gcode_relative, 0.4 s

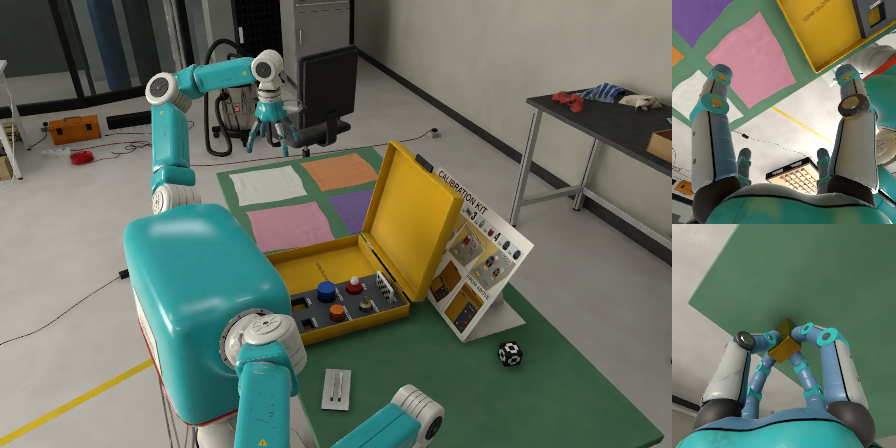R 190 -504 52, 0 0 -100, 99 -13 0, 15, tips 0 -14 123, 21 0 123, 0 14 123, -20 0 123. L 349 333 358, 0 0 -100, 0 -100 0, 126, tips 0 73 123, 73 0 123, 0 -73 123, -73 0 123. Base. Camera -164 -861 952, 42 71 -56, 86 -52 -1

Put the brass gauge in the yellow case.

T1 G91 G1 X26.0 Y16.5 Z37.1 A0.0 B0.0 C0.0 S0.0
T2 G91 G1 X-0.3 Y0.0 Z0.1
